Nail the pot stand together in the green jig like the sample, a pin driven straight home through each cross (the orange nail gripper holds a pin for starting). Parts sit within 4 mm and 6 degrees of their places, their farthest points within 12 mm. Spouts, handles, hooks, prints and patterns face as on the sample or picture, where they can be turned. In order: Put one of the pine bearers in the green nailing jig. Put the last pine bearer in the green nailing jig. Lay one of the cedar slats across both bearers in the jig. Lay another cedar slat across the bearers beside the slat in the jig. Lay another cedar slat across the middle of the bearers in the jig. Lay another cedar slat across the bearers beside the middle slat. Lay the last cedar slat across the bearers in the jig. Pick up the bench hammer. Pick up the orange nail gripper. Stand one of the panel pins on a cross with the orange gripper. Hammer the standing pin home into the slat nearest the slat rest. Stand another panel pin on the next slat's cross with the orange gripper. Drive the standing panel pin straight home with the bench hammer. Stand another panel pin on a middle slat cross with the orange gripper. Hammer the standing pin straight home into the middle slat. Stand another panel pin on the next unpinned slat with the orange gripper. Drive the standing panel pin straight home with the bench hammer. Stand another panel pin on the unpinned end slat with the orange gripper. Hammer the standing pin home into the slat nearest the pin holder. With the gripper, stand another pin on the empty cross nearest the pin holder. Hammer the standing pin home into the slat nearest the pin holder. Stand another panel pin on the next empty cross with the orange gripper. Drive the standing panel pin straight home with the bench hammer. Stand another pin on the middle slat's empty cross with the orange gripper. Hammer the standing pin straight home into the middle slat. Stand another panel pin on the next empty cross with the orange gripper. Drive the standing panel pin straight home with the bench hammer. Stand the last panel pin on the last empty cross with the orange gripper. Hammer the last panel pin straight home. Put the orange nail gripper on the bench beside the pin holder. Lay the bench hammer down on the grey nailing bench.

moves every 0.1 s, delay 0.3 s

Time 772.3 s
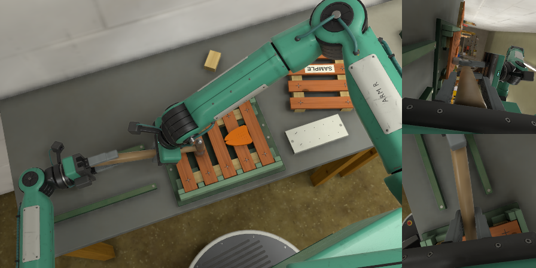C570 R470746325463593494483500599020e568653360 L449739323595498532498400501044e418726215

L501499499500508500500
L501499500500511500500
L502499500501512500500
L502499499501509500500
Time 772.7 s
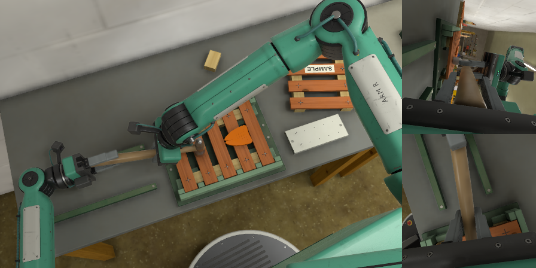C570 R470746325463593494483500599020e568654360 L449739323595498531497400501044e418726216

L501498499500505500500
hold
hold
hold
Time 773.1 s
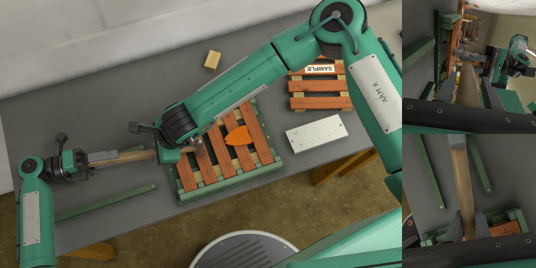C570 R470746325464593494484500599020e568653360 L449740323599497516497400500044e418724225

L502499499500500501460
L502499499500500501460
L501498500500500500468
hold
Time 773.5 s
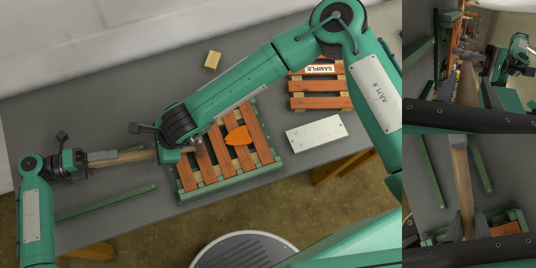C570 R470746324464593493483500599020e568654360 L449739323599497515497400500044e418724225

hold
hold
hold
hold
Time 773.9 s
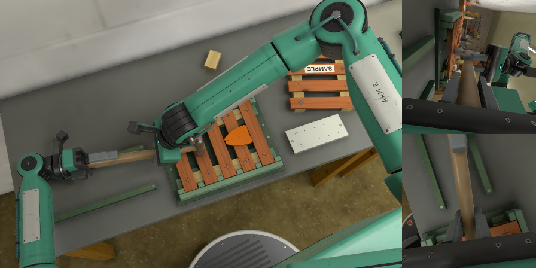C570 R470746325463593493483500599020e568654360 L449740323599498515498400501032e418724225

hold
hold
L503499500
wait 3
R501499499500500500540
R501499499500500500540
R501499499500500500540
R501499499500500501521
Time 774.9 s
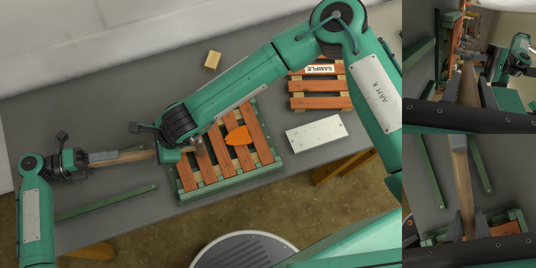C570 R470746325464593493483500599020e568653360 L449740323599498515498400501032e418724226

hold
hold
R504493500
R508483501
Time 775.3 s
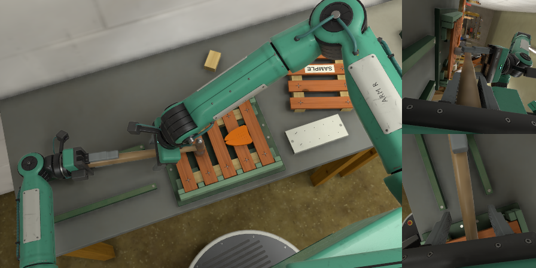C570 R470746324463593493483500599064e568654360 L449740323599498515498400501032e418724226

R515471502
R523462504500499502500
R531463507499497507500e545480509
R540471510498494512500
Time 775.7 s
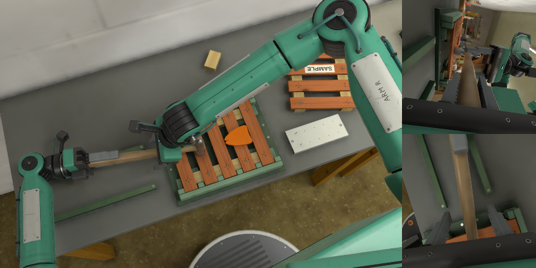C570 R471743325463593493483500599064e570652360 L449740323599498515498400501032e418724226

R546477512496493515500
R548480513496492516500
R548484513497493515504e579507495
R549491512497494513500 Le503502503
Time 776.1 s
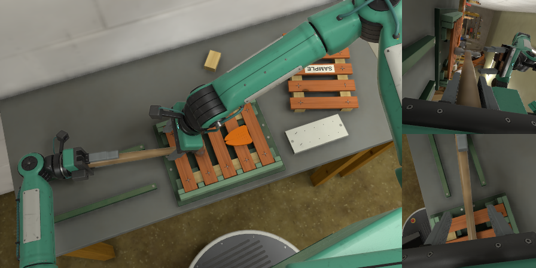C570 R483729328455589491479500598064e589644364 L449740323599498515498400501032e418723226

R547503512497495510500
R545516512498497507500
R543526512 L501493500
R542532511499499501500 L501484500
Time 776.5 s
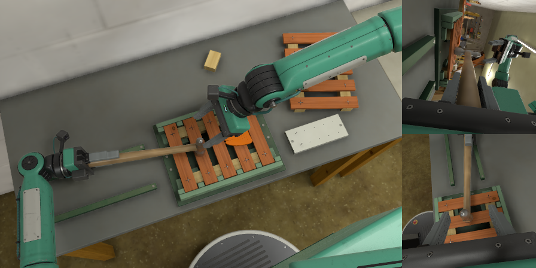C570 R504722333438576481469499595068e623647362 L449739323599499515499400501032e419723226

R539533510 L500472499
R538533510e528516484 L499463499
R533529508500500500500e523512486 L500463499
R526522506 L500470499
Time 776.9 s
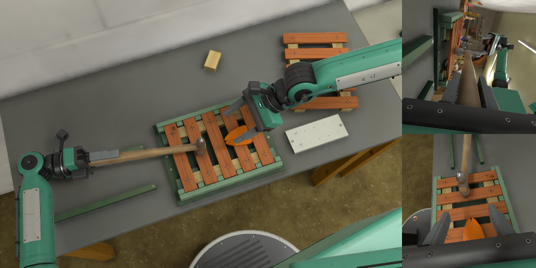C570 R522732339433571477467499594068e645657354 L450737323599501515501400501032e418723225

R516513504 L500480499
hold
hold
R500499499 L500498499501500496500
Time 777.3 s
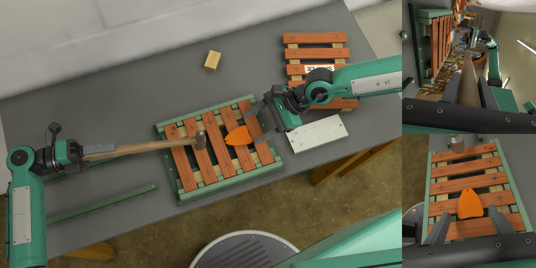C570 R536744343433570477467500594068e656662348 L449724323599501515500400501032e415720223

L501497499501500495500
hold
hold
R494506497500501500500
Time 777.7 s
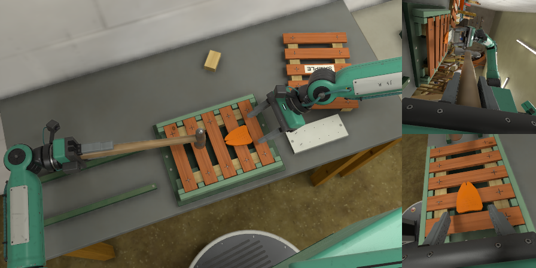C570 R538745343433571477467500594068e657663347 L449722323599500515500400501032e414720223

R488512494 L500498498501500496500
R486514493
R488512495 L500498499
R493507496500500500500
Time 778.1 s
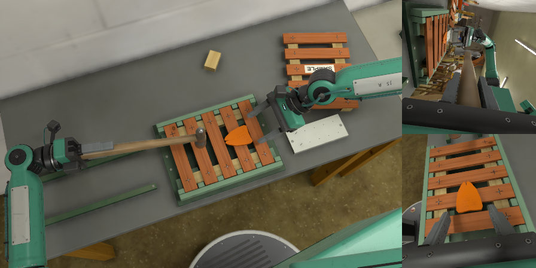C570 R537746343433571477467500594068e656663348 L450722323599499515499400501032e415720223

R497502497
hold
hold
hold
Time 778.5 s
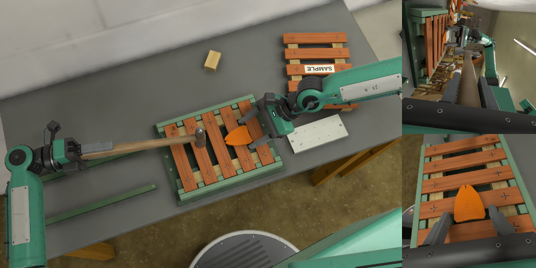C570 R532752341433571477467500594068e650666351 L449722323599498515498400500032e415720223

R501499499500500500460
R501499499500500500460
R501500499500500500460
R500500499500500500490
R500499499500500500490
